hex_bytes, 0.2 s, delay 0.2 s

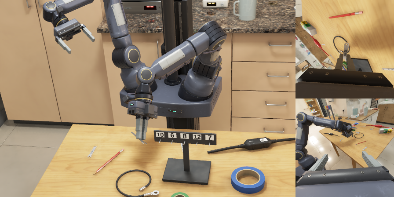R -345 774 1775, 60 45 -66, -76 10 -64, 110. L -105 979 1375, -13 72 -68, 66 58 48, 11. Base. Camera 1956, -4 51 86, 100 8 0

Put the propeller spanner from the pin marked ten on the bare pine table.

80080080080080080000091288F85E7CA85FB7FEDA800800800
